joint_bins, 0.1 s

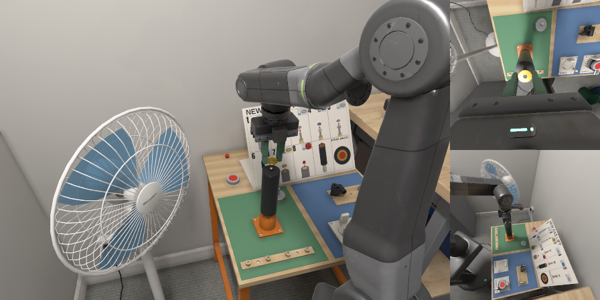R joints 34 17 92 0 71 16, 357 -280 277, 0 0 -100, -77 -64 0, 30. Torso joints 381. Base. Camera 167 347 765, 38 -72 -58, -89 -45 -3

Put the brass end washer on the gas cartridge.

128 129 130 128 125 128 0 128 128 128 128
